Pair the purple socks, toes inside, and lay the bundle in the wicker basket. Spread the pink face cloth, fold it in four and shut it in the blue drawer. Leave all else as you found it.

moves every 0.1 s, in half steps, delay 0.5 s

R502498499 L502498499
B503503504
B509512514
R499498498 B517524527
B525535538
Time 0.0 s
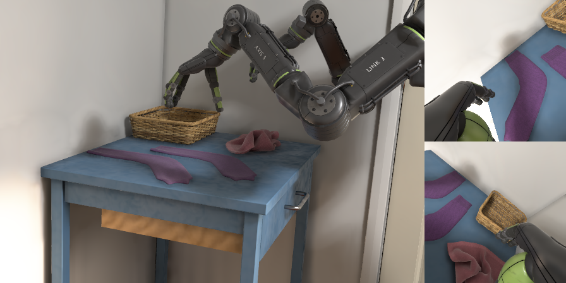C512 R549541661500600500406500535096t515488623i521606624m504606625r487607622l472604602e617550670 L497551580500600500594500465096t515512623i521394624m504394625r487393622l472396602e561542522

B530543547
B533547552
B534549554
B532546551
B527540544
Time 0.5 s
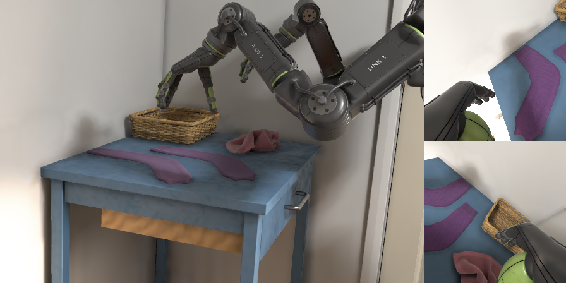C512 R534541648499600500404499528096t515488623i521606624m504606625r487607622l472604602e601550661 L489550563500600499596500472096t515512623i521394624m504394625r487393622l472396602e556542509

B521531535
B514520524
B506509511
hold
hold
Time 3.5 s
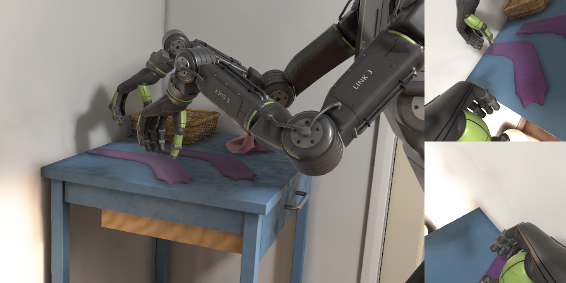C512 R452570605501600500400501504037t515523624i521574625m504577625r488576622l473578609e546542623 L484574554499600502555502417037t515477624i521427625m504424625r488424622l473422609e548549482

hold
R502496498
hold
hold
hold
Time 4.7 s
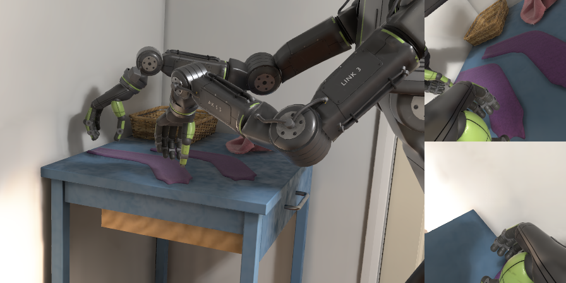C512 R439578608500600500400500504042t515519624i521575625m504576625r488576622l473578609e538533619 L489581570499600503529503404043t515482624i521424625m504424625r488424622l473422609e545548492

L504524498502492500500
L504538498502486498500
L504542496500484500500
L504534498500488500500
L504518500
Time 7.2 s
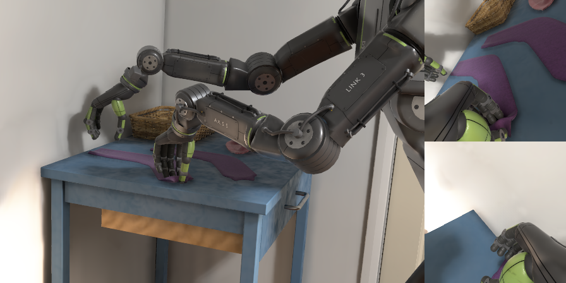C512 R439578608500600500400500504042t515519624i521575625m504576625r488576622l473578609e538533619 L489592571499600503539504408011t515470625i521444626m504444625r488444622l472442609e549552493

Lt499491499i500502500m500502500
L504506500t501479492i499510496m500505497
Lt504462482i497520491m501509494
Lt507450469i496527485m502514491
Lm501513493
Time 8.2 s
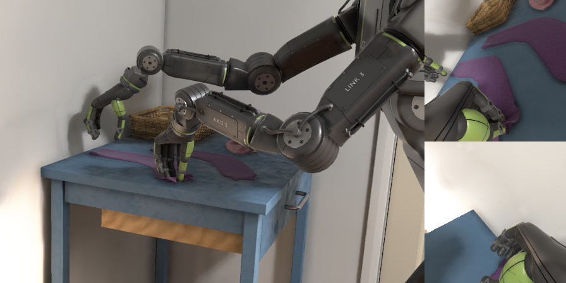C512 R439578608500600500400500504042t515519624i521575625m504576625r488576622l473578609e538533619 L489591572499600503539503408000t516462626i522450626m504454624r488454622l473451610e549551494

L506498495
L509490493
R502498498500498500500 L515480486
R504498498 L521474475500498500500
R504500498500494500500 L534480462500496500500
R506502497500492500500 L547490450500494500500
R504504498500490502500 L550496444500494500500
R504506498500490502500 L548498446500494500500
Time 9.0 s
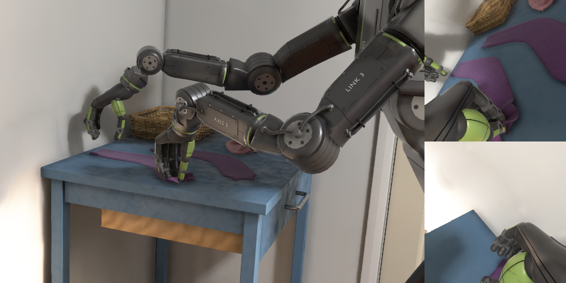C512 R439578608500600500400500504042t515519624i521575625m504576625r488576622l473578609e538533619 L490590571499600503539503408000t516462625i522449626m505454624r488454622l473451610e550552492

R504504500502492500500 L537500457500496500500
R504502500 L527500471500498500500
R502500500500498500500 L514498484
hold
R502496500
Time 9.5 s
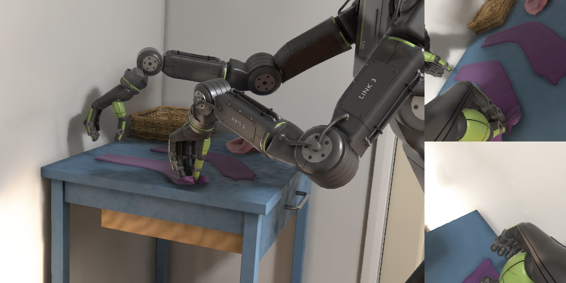C512 R439579607500600500400500497042t515519624i521575625m504576625r488576622l473578609e539533620 L500587559499600503544504410000t516462625i522449626m505454624r488454622l473451610e559556479

hold
hold
hold
hold
R504498502
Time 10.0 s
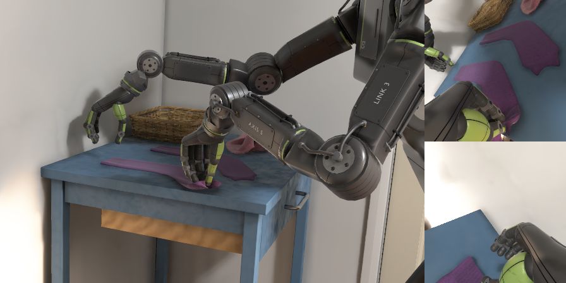C512 R439580608500600500400500494042t515519624i521575625m504576625r488576622l473578609e539533620 L505587554499600503545504411000t516462625i522449626m505454624r488454622l473451610e562557474

hold
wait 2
R506502495
R511512491500502500500
R516524484500504500500
R518536482500506500500
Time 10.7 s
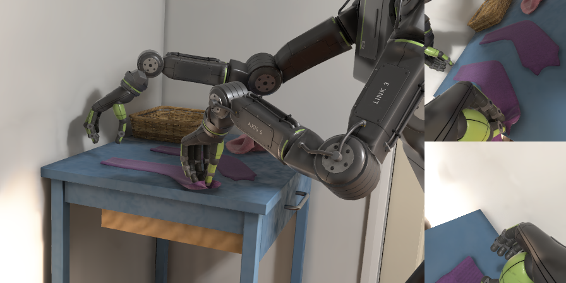C512 R440580608500600500400500494042t515519624i521575625m504576625r488576622l473578609e539533620 L505587554499600503545504411000t516462625i522449626m505454624r488454622l473451610e562557474

R516538484
R511534491498502500500
R506522495
R504512498
R502504500
R502504502
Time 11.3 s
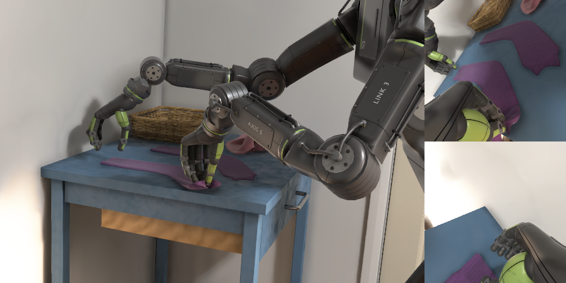C512 R443587604500600500400500497042t515519624i521575625m504576625r488576622l473578609e542538618 L505587554499600503545504411000t516462625i522449626m505454624r488454622l473451610e562557474

R502502500t500505500i500495500m500495500r500495500l500496500
R504502500
R506504499i500495500m500495500r500495500l500496500
Rt500504500i500495500m500495500r500495500l500496500
R504504502t500504500i500495500m500495500r500495500l500495500
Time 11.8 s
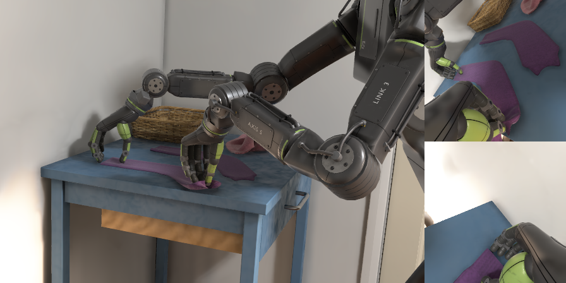C512 R443592604500600500400500498042t515519624i521575625m504576625r488576622l473578609e542539617 L505587554499600503545504411000t516462625i522449626m505454624r488454622l473451610e562557474

R506504501t500504500i500495500m500495500r500495500l500495500
Rt500505500i500495500m500495500r500495500l500495500
Rt500505500i500495500m500495500r500495500l500495500
R506506501t500505500i500495500m500495500r500495500l500495500
Rt500506500i500494500m500495500r500495500l500495500
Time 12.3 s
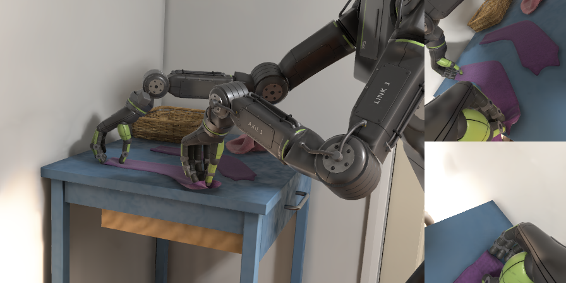C512 R444592603500600499400500498031t515522624i521568625m504569625r488569622l473572609e543539617 L505587554499600503545504411000t516462625i522449626m505454624r488454622l473451610e562557475

R506504501t500506500i500494500m500495500r500494500l500495500
R506504501t500507500i500494500m500495500r500494500l500494500
R506506501t500507500i500494500m500495500r500494500l500494500
R506506501t500507500i500494500m500495500r500494500l500494500
R506506501t500508499i500494499m500495500r500494500l500494500
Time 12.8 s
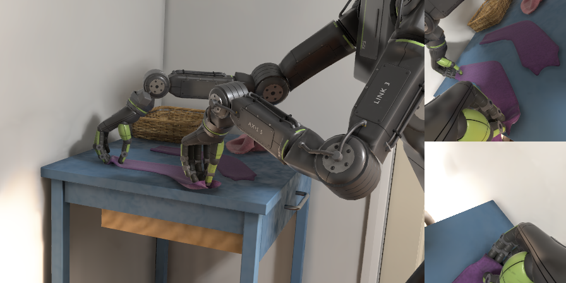C512 R444592603500600499400500498020t515526625i521561626m504561625r488561622l472564609e543540618 L505587554499600503545504411000t516462625i522449626m505454624r488454622l473451610e562557475

R506506501t500509499i500494498m500494499r500494500l500494500
R506506501t500504499m500494499l501495500
R506506501t501512496i499494498m500497498
R506506501t503529488i498485494m501493496
Rt506543476i497476488m501489493
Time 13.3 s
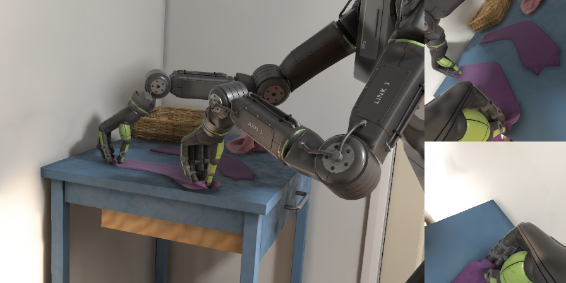C512 R445592603500600499400500498005t515533625i521552626m504553626r488552622l472555610e544540618 L505587554499600503545504411000t516462625i522449626m505454624r488454622l473451610e562557475

Rt507546473i497474486m501488493
R504504502
Rt507546473
hold
hold
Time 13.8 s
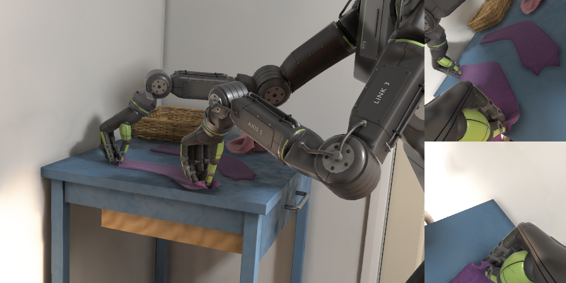C512 R446592603500600499400500498000t515535625i521550625m504550625r488547622l473549610e544541618 L505587554499600503545504411000t516462625i522449626m505454624r488454622l473451610e562557475

R507488505 L502488504
R509470509 L505474506
R512444513 L509456511
R514426519502502500500 L514444515
R519418526 L516436520500502500500
R524422533 L521438528
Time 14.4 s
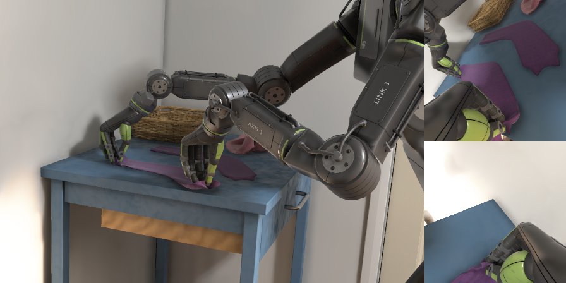C512 R446592604500600499400500498000t515537625i521550626m503550625r488547622l473549610e545541619 L505587554499600503545503411000t516462625i522449626m505454624r488454622l473451610e562557475

R534434550 L531444541500504500500
R542444568500502500500 L540450554500506500500
R549452579 L547452563500506500500e462480537
R553458580500502500500 L552458567500504500500e449466526
R559472580 L558472568500504500500e464478538
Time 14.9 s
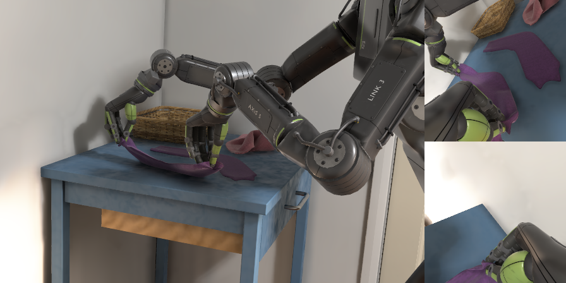C512 R449575609500600500400500499000t515537625i521551626m503550625r488547622l473549610e547541626 L508574558499600503544504410000t516462625i522449626m505454624r488454622l473451610e557555478

R563486577500502498500 L564486571500504498500
R567494579 L571494574
R570498581 L575500576500504500500
R567502577 L575502576e503498564
R562504569500502500500 L568504571e484480550
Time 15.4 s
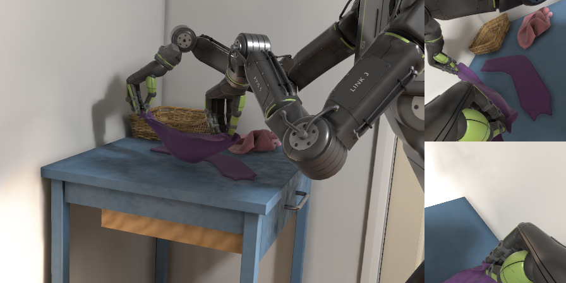C512 R461562629499600500400499501000t515537625i521551626m503550625r488547622l473549610e556542642 L520561574498600503540504409000t516462625i522449626m505454624r488454622l473451610e547550488

R540512548 L550512551502502500500e477474531
R512524519 L529524529e481480510
R480536486 L506536503e484488488
R462544464 L486546485e495500470
R462548464 L473550473
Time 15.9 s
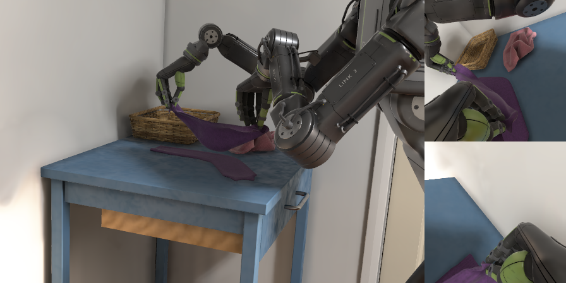C512 R480561651500600500400500502000t515537625i521551626m503550625r488547622l473549610e574543656 L539561595499600503538503407000t516462625i522449626m505454624r488454622l473451610e547549506

R473550473 L468550467
R482550480 L466550466
R486546483 L464548464
R488540487 L464544464
R488534487 L464536466
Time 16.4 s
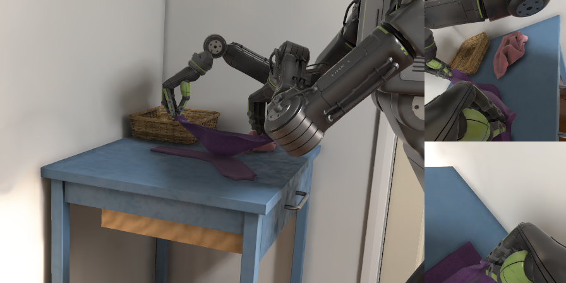C512 R477571651500600500400500502000t515537625i521551626m503550625r488547622l473549610e572546652 L542570599500600503537503407000t516462625i522449626m505454624r488454622l473451610e544547501

R491524489 L473524471500500502500
R495514493 L484514482
R500504496 L493506491
L500500496
R502498498
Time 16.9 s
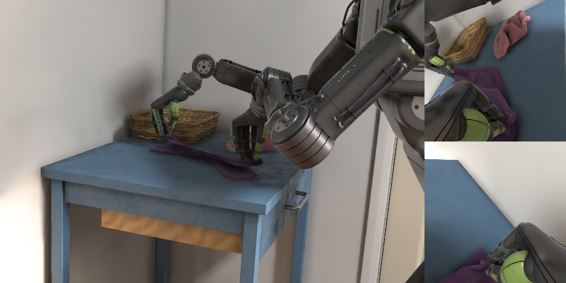C512 R473584647500600500400500502000t515537625i521551626m503550625r488547622l473549610e571549647 L532584590500600503537503407000t516462625i522449626m505454624r488454622l473451610e546549490

hold
L502496500
R502496498498500500500 L497484508500498500500
R502494500494500501500 L492470519500496500500
R502488504480500500500 L486454536502490502500
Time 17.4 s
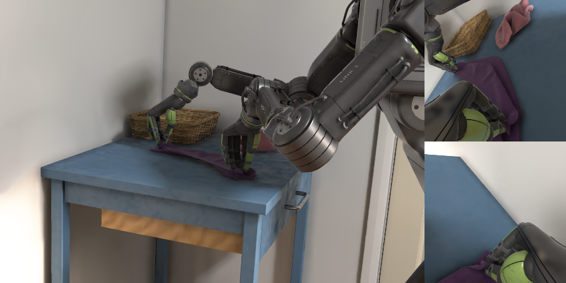C512 R471587646500600501400500502000t515537625i521551626m503550625r488547622l473549610e570549645 L528587587499600503537504407000t516462625i522449626m505454624r488454622l473451610e546549487

R502482504466500500500 L478444551502486502500
R501480506460500501500 L471448564502484502500
R500482504460500501500 L468460570504482502500e474466573
R502488502472500501500 L466482574504480504500e466450568
R502492498488500501500 L464502577504480504500e468444570
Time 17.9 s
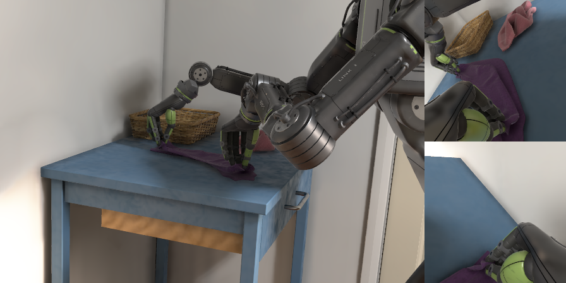C512 R471587645500600493400500502000t515537625i521551626m503550625r488547622l473549610e570549646 L526582592498600504540504409000t516462625i522449626m505454624r488454622l473451610e544548493

L468520568504482504500e481452567
L474532557504484504500t506453471i496527485m500510494r500499500e495464561
R502496498500500500500 L479536547502486504500t504465481i497518491m500502497r499494500l498495500e508482555
L484534536502490502500t501492495i499498498m499487501r500487500l498485501
L490522521502494502500t499512499i499484500m499478502r499480500l499479500
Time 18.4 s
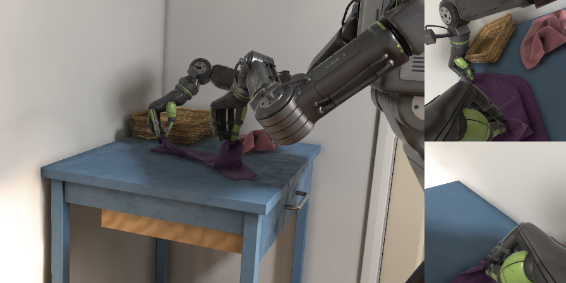C512 R471584646499594466400500503000t515537625i521551626m503550625r488547622l473549610e569547647 L518574610496600506554507416000t516462625i522449626m505454624r488454622l473451610e537537512

L497510508t499517500i498481500m499482501r500484500l501486500
L500502502t499519501i499484499m500486500r501490500l501493499
Lt500508501i500494500m500495500r501495500l501496499
Li500500499
Lt500499500i500502500
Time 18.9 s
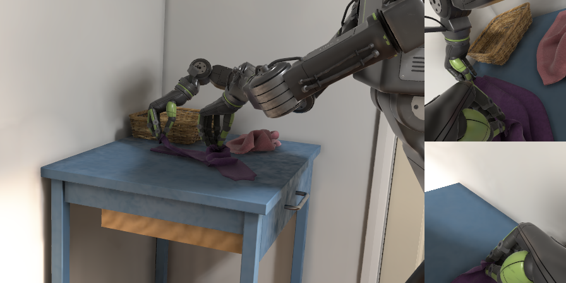C512 R471584646499594465400500503000t515537625i521551626m503550625r488547622l473549610e568547647 L511583624494600507564509424000t516459624i522446626m505447624r487445622l471441610e539533525

hold
hold
hold
hold
hold
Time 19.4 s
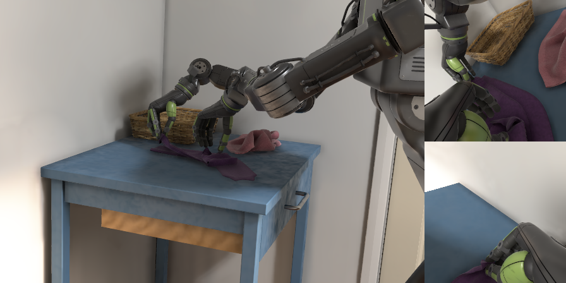C512 R471583646499594465400500503000t515537625i521551626m503550625r488547622l473549610e568547647 L510584625493599507564510424031t515476624i521431625m504430625r488430622l472428609e539533526

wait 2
L496488502t500506500i500494500m500494500r500494500l500494500
L493474507e489476511
L493456507502500500500e479460508
L496442500e476460501
R502496496 L511450473500506498500
L527470441498514498500
L539488417498518498500
L548500406496520496500
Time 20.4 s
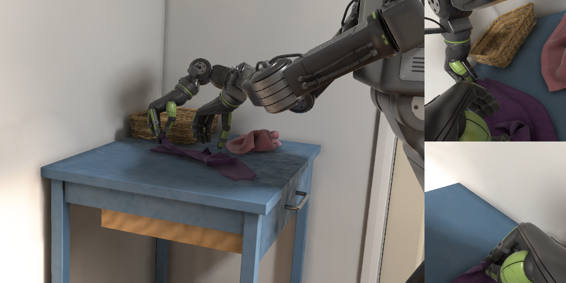C512 R471583646499594465400500503000t515537625i521551626m503550625r488547622l473549610e568547647 L509579626493599508564510424041t515481624i521425625m504425625r488424622l472423609e537528527

L551508402496522496500
L551514404496522496500
R502498500 L550526408496520496500
L545534414496520498500
L534530432496516498500
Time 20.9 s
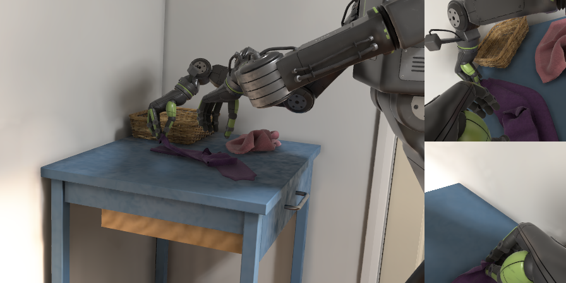C512 R471583645499594465400500503000t515537625i521551626m503550625r488547622l473549610e568547647 L516572610496600507555508417042t515482624i521425625m504425625r488424622l472422609e530528509

L525520453498510498500
L515510476498506498500
hold
hold
hold
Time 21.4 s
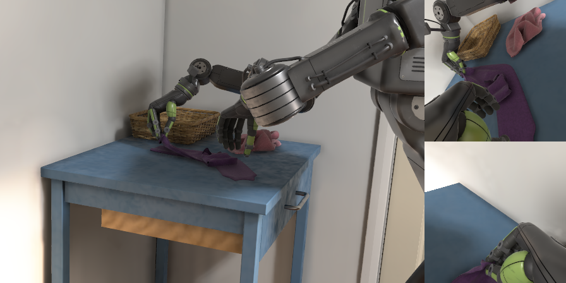C512 R471583645499594465400500503000t515537625i521551626m503550625r488547622l473549610e568547647 L528579587498600504539505408042t515482624i521425625m504425625r488424622l472422609e532531486

L500500498
L500516498
L502536498
L502544500
L500540500
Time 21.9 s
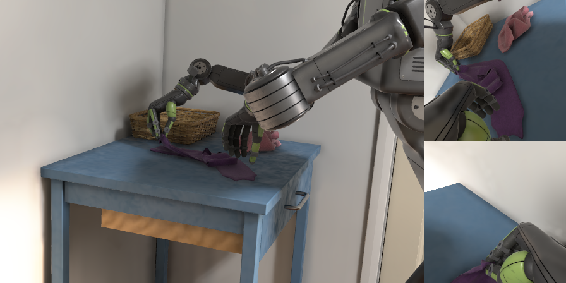C512 R471583646499594465400500503000t515537625i521551626m503550625r488547622l473549610e568547647 L530580584499600503536503407042t515482624i521425625m504425625r488424622l472422609e532531483

L502526498
L502510498
L500504498
Lt500495500i500504500m500505500r500506500l500506500
L502500500
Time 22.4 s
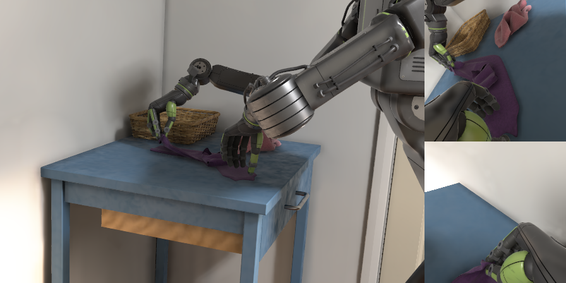C512 R471583646499594465400500503000t515537625i521551626m503550625r488547622l473549610e568547647 L529589584499600503536503407042t515482624i521425625m504425625r488424622l472422609e535535484

L502498502t500495500i500504500m500505500r500506500l500506500
L502498502t500496500i500504500m500505500r500506500l500505500
L500498500t500496500i500504500m500505500r500506500l500505500
L500498500t500496500i500504500m500505500r500506500l500505500
L500498500t500496500i500504500m500505500r500506500l500505500
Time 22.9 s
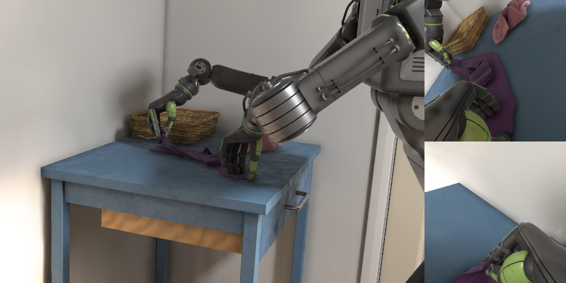C512 R471583646499594465400500503000t515537625i521551626m503550625r488547622l473549610e568547647 L529591584499600503536503407036t515478624i521428625m504428625r488428622l472427609e536536484

L500500500t500496500i500504500m500505500r500506500l500505500
L500502500t500496500i500504500m500506500r500506500l500505500
L502504500t500496500i500504500m500506500r500506500l500505500
L502506500t500496500i500504500m500506500r500506500l500505500
L500506500t500495500i500504501m500506500r500506499l501505500
